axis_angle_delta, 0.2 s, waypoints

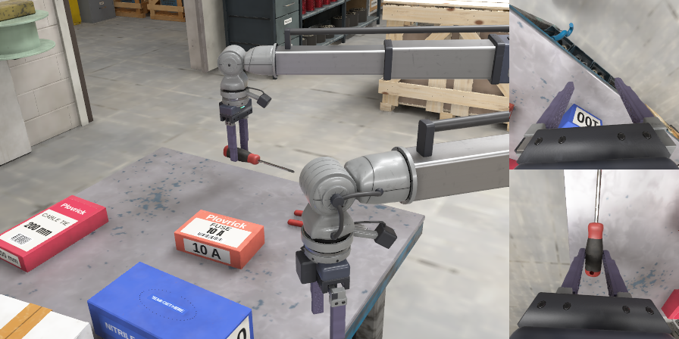R 819 -465 83, 0 0 -100, 73 69 0, 33. L 794 169 84, 0 0 -100, 0 100 0, 80. Camera 982 743 657, -15 -88 -46, -98 19 -5

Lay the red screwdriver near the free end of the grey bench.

right position: 0.0 -0.3 0.0; rotation: -0.15 0.69 -0.70 0.7; gripper: 0.1
left position: 0.0 0.0 0.0; rotation: -0.38 -0.92 -0.08 0.1
